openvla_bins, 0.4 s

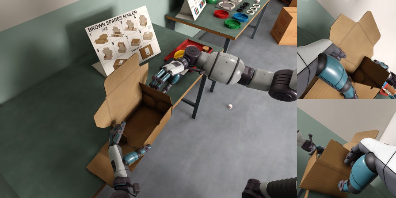R 52 -41 925, -55 82 15, -50 -17 -85, 56, tips 21 20 153, 30 95 154, 6 97 154. L -56 152 792, 53 -53 67, 78 61 -13, 119, tips 21 11 151, 30 -128 154, 6 -130 154. Base. Camera 1540, 0 -68 -74

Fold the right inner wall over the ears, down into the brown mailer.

112 144 120 140 119 103 138 128 127 128 128 131 128 128 129 128 128 128 128 128 128 128 224 128 128 127 128 128 128 127 129 128 128 128 128
